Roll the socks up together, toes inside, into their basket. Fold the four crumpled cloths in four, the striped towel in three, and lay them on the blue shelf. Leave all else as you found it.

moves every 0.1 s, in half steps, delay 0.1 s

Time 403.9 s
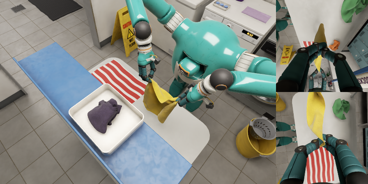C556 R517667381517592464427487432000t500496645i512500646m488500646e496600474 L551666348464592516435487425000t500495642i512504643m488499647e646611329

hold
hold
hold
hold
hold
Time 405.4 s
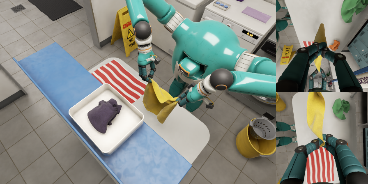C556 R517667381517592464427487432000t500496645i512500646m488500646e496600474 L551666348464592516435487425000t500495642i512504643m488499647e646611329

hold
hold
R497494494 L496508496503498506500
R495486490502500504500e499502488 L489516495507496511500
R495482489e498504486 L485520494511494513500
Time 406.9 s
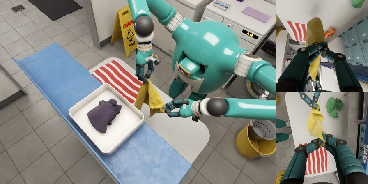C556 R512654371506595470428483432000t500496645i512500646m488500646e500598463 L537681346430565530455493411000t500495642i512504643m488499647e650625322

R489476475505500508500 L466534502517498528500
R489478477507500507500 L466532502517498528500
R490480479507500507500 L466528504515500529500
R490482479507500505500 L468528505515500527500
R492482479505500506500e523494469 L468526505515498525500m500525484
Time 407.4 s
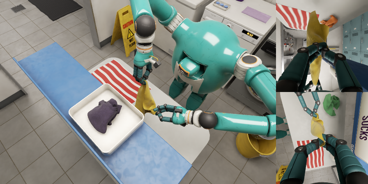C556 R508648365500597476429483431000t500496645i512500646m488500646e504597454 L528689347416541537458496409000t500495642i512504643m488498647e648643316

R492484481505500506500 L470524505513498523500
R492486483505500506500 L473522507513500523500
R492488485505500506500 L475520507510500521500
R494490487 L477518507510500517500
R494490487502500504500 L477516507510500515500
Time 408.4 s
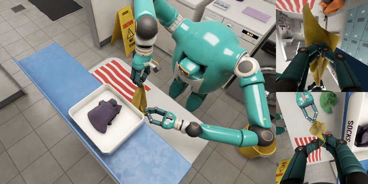C556 R505643358494598482431483430000t500496645i512500646m488500646e511597442 L517697350409510539460499408000t500494642i512504643m488498647e644685318

L498500500
hold
L500500500
Lt500482487i500511493m500521487
Lt500501497i500496500m500503495
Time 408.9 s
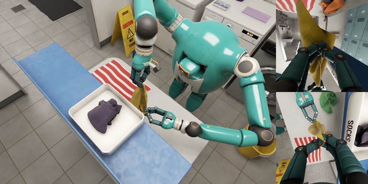C556 R505643358494598482431483430000t500496645i512500646m488500646e511597442 L517697350409510539460499408000t500494642i512504643m488498647e644685318

Lt500519502i500482503m500485499
Lt500532504i500476504m500478500
Lt500536506m500475501
Lt500537506i500477506m500476500
Lt500513501i500487502m500490500
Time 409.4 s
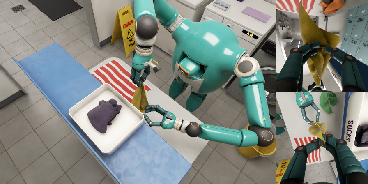C556 R505643358494598482431483430000t500496645i512500646m488500646e511597443 L517697350409510539460499408025t500523645i512484646m488478647e644685318

Lt500501500m500498500
Lt500494500
Li500498500m500503500
hold
hold
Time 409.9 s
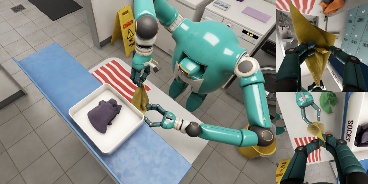C556 R505643358494598482431483430000t500496645i512500646m488500646e511597443 L517697350409510539460499408037t500528646i512475647m488473646e644685318

hold
L510502495
L519502492
L527504489
L531504487
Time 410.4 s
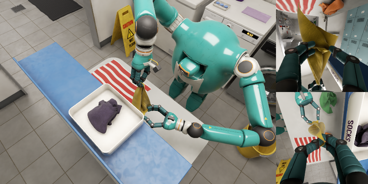C556 R505643358494598482431483430000t500496645i512500646m488500646e511597443 L519697349409510539460499408036t500527646i512474647m488474646e646686318

L534504484
L536504484
L537504486
L533504486
L529504487
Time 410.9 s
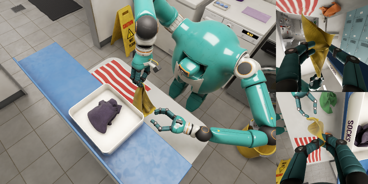C556 R505643358494598482431483430000t500496645i512500646m488500646e511597443 L529698344409511539460499408036t500527646i512474647m488474646e655687320

L523504491
L511502495
hold
L500500500
hold
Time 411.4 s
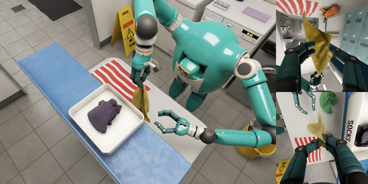C556 R505643358494598482431483430000t500496645i512500646m488500646e511597443 L533699343409510539460499408036t500527646i512474647m488474646e660688321

hold
hold
hold
hold
hold
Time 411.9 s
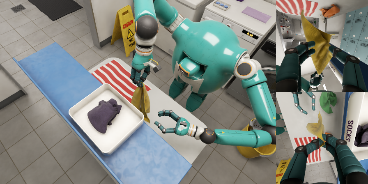C556 R505643358494598482431483430000t500496645i512500646m488500646e511597443 L533699343409510539460499408036t500527646i512474647m488474646e660688321

hold
hold
hold
hold
hold
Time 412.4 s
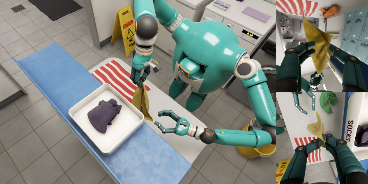C556 R505643358494598482431483430000t500496645i512500646m488500646e511597443 L533699343409510539460499408036t500527646i512474647m488474646e660688321

hold
hold
hold
hold
hold
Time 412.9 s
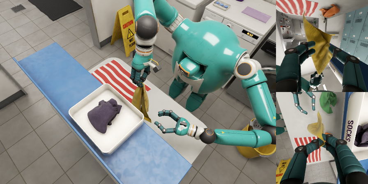C556 R505643358494598482431483430000t500496645i512500646m488500646e511597443 L533699343409510539460499408036t500527646i512474647m488474646e660688321

hold
hold
hold
hold
hold
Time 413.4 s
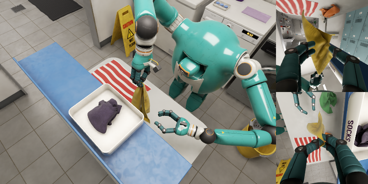C556 R505643358494598482431483430000t500496645i512500646m488500646e511597443 L533699343409510539460499408036t500527646i512474647m488474646e660688321

hold
hold
hold
hold
hold
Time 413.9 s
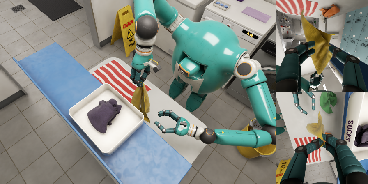C556 R505643358494598482431483430000t500496645i512500646m488500646e511597443 L533699343409510539460499408036t500527646i512474647m488474646e660688321

hold
hold
hold
hold
hold
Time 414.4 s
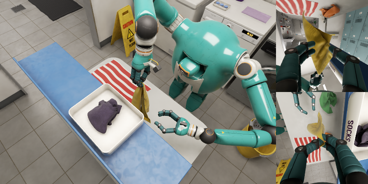C556 R505643358494598482431483430000t500496645i512500646m488500646e511597443 L533699343409510539460499408036t500527646i512474647m488474646e660688321

hold
hold
hold
hold
hold
hold
